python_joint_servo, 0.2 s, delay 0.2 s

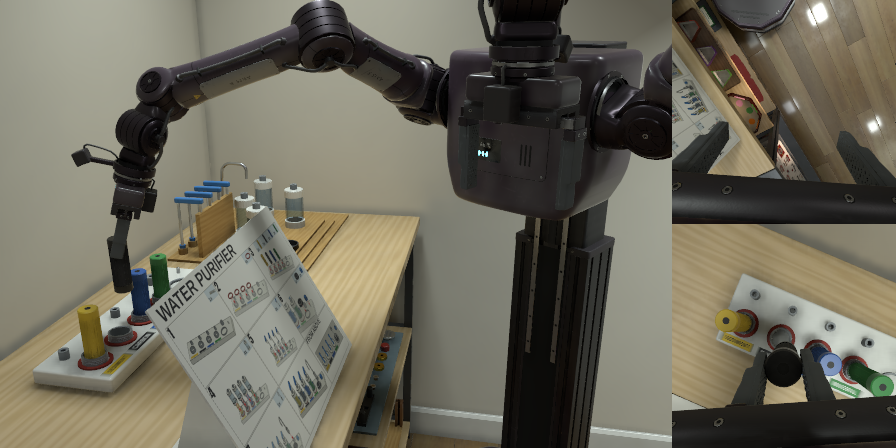R joints 116 -5 129 69 48 25 45, 647 -437 984, 27 -14 -95, -46 -89 0, 32. L joints 158 29 -139 99 -78 53 140, 462 222 1178, 0 0 -100, 0 100 0, 110. Torso joints 708. Base. Camera 1057 584 1363, -64 -70 -32, -74 68 -2
right.servo_j([2.030, -0.079, 2.257, 1.210, 0.838, 0.444, 0.787])
right.gripper.move(0.032)
left.servo_j([2.755, 0.506, -2.430, 1.732, -1.362, 0.927, 2.442])
left.gripper.move(0.110)
torso.move(0.708)
base.move(0.000, 0.000, 0.000)

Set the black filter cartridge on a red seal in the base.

right.servo_j([1.849, -0.053, 2.217, 1.072, 0.854, 0.341, 0.867])
right.gripper.move(0.000)
left.servo_j([2.757, 0.509, -2.429, 1.736, -1.362, 0.926, 2.444])
